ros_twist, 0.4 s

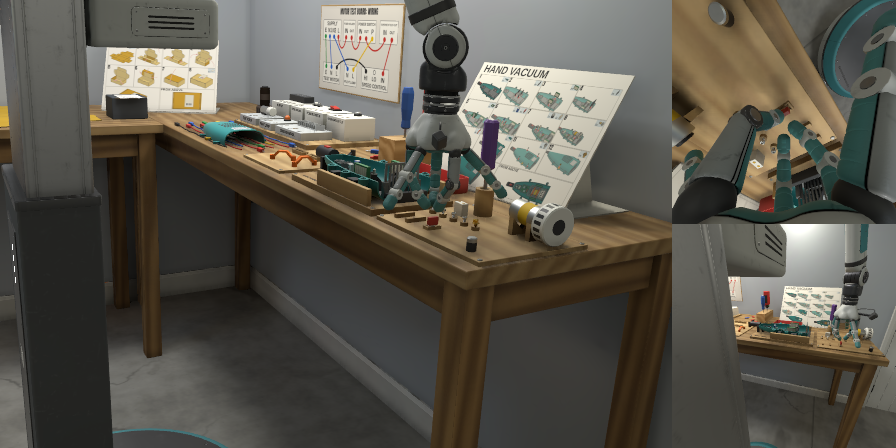R 469 -310 905, 0 0 -100, 0 100 0, 18, tips 0 -13 147, 113 -37 129, 8 11 147, -15 20 147, -113 -37 129. Base. Camera -221 -1229 1179, 46 84 -27, 88 -47 4

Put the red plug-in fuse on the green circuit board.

twist: {linear: {x: 0.000, y: 0.001, z: -0.012}, angular: {x: 0.00, y: 0.00, z: 0.00}}
gripper: {position: 0.009}
thumb: {thumb_x: 0.000, thumb_y: 0.002, thumb_z: 0.000}
index: {index_x: 0.000, index_y: 0.000, index_z: 0.000}
middle: {middle_x: 0.000, middle_y: 0.000, middle_z: -0.002}
ring: {ring_x: 0.004, ring_y: -0.005, ring_z: -0.001}
little: {little_x: 0.000, little_y: 0.003, little_z: 0.000}
cmd_vel: {linear: {x: 0.000, y: 0.000}, angular: {z: 0.000}}
